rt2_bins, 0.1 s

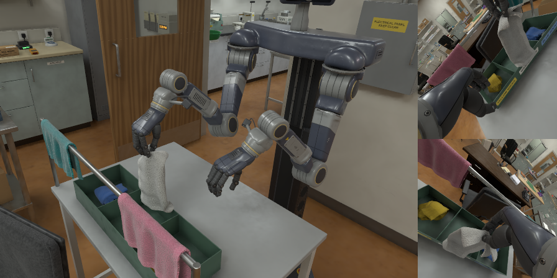R 612 -113 297, 0 0 -100, 100 0 0, 3, tips 11 36 125, 20 53 126, 3 54 126, -13 48 122, -27 49 109. L 507 118 239, 8 -4 -100, -91 41 -9, 43, tips 15 -18 124, 21 -76 125, 4 -76 125, -13 -76 122, -27 -78 109. Base. Camera 1069 623 794, -62 -63 -46, -73 68 4

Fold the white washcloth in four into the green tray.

0 128 128 121 128 128 128 255 128 128 128 128 128 128 128 128 128 128 128 128 128 128 128 130 127 129 128 128 128 140 128 128 128 128 128 128 128 128 128 128 128 128 128 128 128 128 128 128
